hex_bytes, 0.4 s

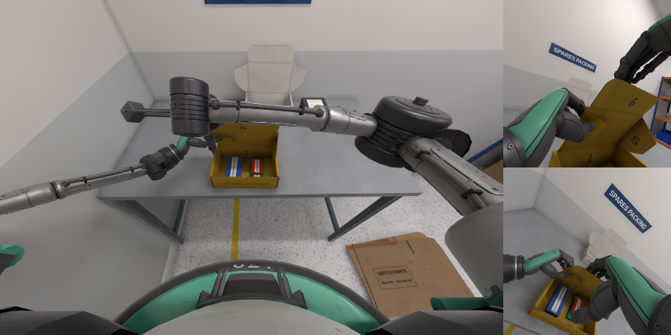R -94 302 340, 1 98 20, 2 -20 98, 83, tips 15 -2 124, 21 96 125, 4 96 125, -12 96 122, -28 96 106. L -111 387 426, 93 28 23, 3 57 -82, 0, tips 15 -38 123, 21 -54 125, 6 -53 123, -13 -51 120, -27 -51 108. Base. Head 0 52. Camera 1416, 0 80 60, 100 0 0

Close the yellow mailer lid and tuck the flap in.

7F174286A78880A7E52398008008008008008008008008008008008008008008007FE7FA8057147EF63BFFF800800800800800800800800800800800800800800800800800800800800
